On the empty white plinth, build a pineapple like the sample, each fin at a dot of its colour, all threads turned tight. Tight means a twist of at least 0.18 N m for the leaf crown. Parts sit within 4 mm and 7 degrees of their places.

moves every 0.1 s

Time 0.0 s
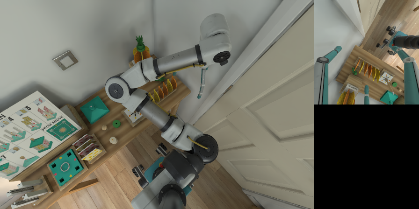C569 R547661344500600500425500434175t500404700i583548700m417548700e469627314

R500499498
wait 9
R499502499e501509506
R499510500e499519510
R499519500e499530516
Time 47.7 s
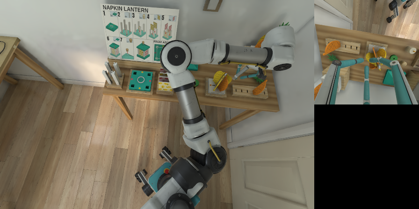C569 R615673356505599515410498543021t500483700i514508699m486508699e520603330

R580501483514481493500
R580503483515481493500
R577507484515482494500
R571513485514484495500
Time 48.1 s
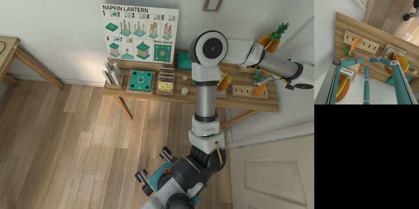C569 R641674353506594532402499522021t500483700i514508699m486508699e544593329

R553526488510488497500
R534538492507492497500e549503499
R516544496e531508503
R505542497
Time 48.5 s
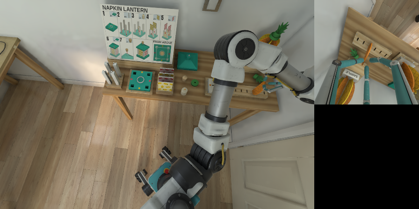C569 R654685351504591542401499511021t500483700i514508699m486508699e562593328

R501530497
hold
hold
hold
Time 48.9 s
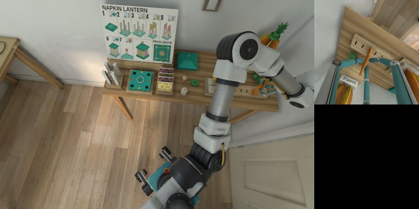C569 R654693351505591542401500510021t500483700i514508699m486508699e564594329

R499499499
hold
Rt500505500i496498500m504498500
R500498499500501501500
Rt500505500i496498500m504498500
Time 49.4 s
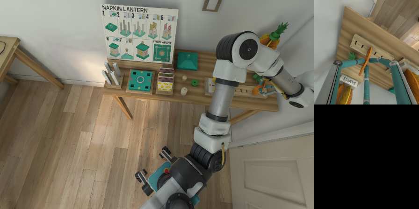C569 R654693351505591542401500511014t500487700i512507699m488507699e564594330

R500498499500500500500t500505500i496498500m504498500
Rt500505500i496498500m504498500
R500499498500500500500t500506500i496498500m504497500
R500499498t500500499i501500500m504497500
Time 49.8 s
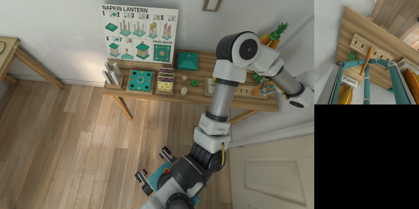C569 R654693351505591542401500511007t500491700i508506700m492506700e564595330

Rm505496500
R500498499500499500500m505496499
R499496499t500508498i493495497m505496497
R500487499t500517495i483490493m512491493
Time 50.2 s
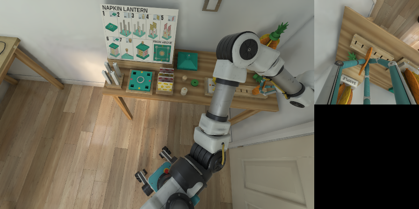C569 R654693351504591542401500510005t500489699i508505699m495504700e564595330

R500474499t500523491i476485488m520486488
R500455499t500522491i478485489m522484488
R500435498i480484489m522483487
R499421498m521483488
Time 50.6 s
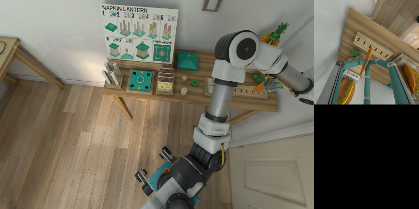C569 R654681351504591542401500510000t500493699i505505698m496505699e561592328

R499413498
R489416500500506500500
R472424504501517500500m520482488
R450441510501529500500
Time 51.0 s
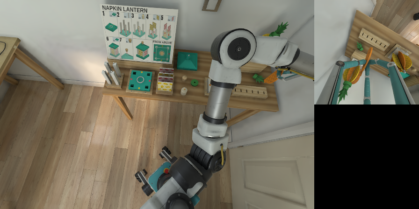C569 R651654352507591542401500517000t500492699i505505698m496505699e552587325

R429463515502541500500
R417482519502548499500i481483490m520481488
R411495521502552499500
R410500522502554499500
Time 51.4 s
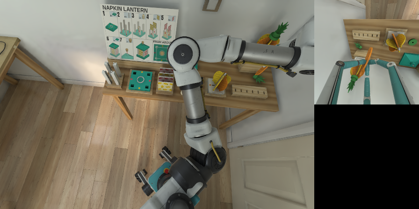C569 R632645356525590536417501556000t500492699i504504698m496504699e518602329

R411501523502554499500
R412503523502555499500
R412504524501555498500i482482490m519480488
R422514521501550498500
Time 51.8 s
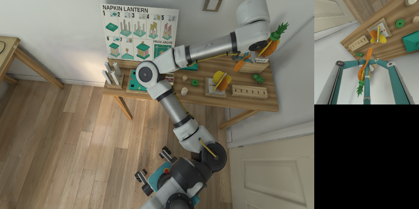C569 R601645364545588514471500596000t500492699i505504698m496504699e495630329

R440530517500541499500e478549493
R463546510500529500500e482536491
R484556504e486533492
R497562500e490538494
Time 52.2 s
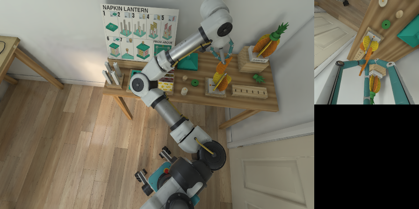C569 R586658368549587495508501600000t500491699i504503698m496503699e488645326

R505565498e493542495
R507562497e496541496
R508555497i483482489m518480488e498538496
R505541497e499529497
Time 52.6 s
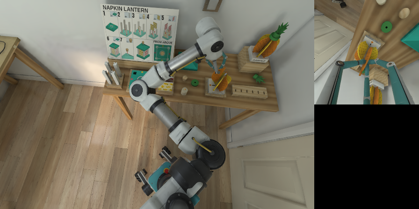C569 R587677367548587494510501599000t500491699i504503698m496503699e485658324

R503524497e500518498
Ri484482490e500509499
hold
hold
